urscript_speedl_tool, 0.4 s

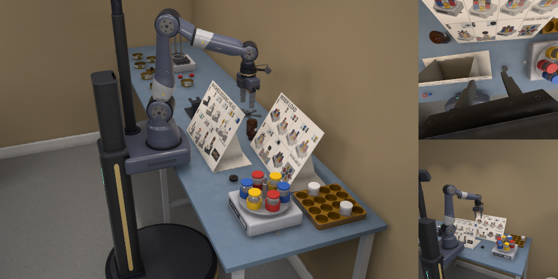R 147 793 1716, -1 100 0, 48 0 -88, 57. Base. Camera 1111, -1 49 87, 100 2 0

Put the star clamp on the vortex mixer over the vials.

speedl(in_tool([0.001, 0.001, 0.000, 0.00, 0.00, 0.00]), a=5)
rq_move(123)
set_base([0.002, 0.092, 0.001])
